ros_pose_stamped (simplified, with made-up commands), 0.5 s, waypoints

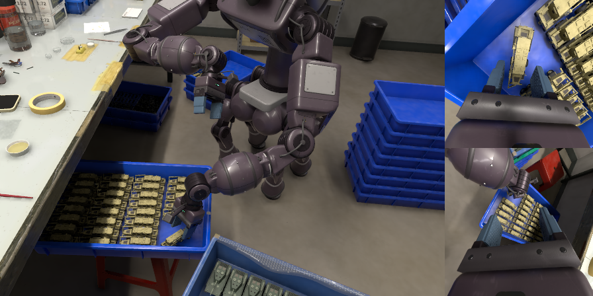R 666 160 789, 54 47 -70, 81 -7 58, 70. L 859 260 465, 35 -2 -94, -5 -100 0, 50. Camera 1254 757 1369, -57 -50 -65, -71 71 7
right_pose: {position: {x: 0.6664, y: 0.1600, z: 0.7893}, orientation: {x: 0.623, y: 0.679, z: 0.385, w: 0.046}}
right_gripper: {position: 0.0697}
left_pose: {position: {x: 0.8593, y: 0.2602, z: 0.4649}, orientation: {x: 0.984, y: -0.025, z: 0.177, w: 0.006}}
left_gripper: {position: 0.0497}

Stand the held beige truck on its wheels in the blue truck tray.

right_pose: {position: {x: 0.6664, y: 0.1598, z: 0.7892}, orientation: {x: 0.624, y: 0.679, z: 0.385, w: 0.046}}
left_pose: {position: {x: 0.8532, y: 0.2602, z: 0.5639}, orientation: {x: 0.984, y: -0.025, z: 0.177, w: 0.006}}
